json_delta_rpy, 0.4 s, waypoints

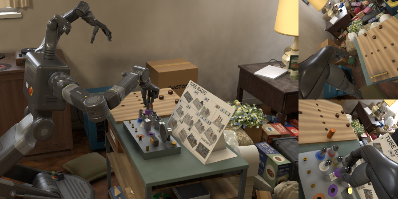R 464 -362 196, 0 0 -100, 86 52 0, 18, tips 15 29 124, 24 61 125, 7 63 125, -10 43 56, -22 42 51. L 434 192 403, 0 0 -100, -100 0 0, 96, tips 15 12 123, 21 -106 124, 4 -106 125, -13 -107 122, -28 -104 102. Base. Camera -415 -1997 1006, 44 81 -39, 88 -47 1

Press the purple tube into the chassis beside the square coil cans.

{"right": {"position": {"x": -13.5, "y": -59.3, "z": -54.0}, "rotation": {"roll": -0.1, "pitch": 0.2, "yaw": 0.0}, "grip": 0.03, "thumb": {"thumb_x": 2.1, "thumb_y": 27.0, "thumb_z": -10.1}, "index": {"index_x": -2.1, "index_y": -12.5, "index_z": -4.7}, "middle": {"middle_x": -0.8, "middle_y": -13.9, "middle_z": -5.9}, "ring": {"ring_x": -0.5, "ring_y": -0.4, "ring_z": -0.5}, "little": {"little_x": 0.4, "little_y": 0.0, "little_z": -0.1}}, "left": {"position": {"x": -0.1, "y": -0.2, "z": 0.1}}}
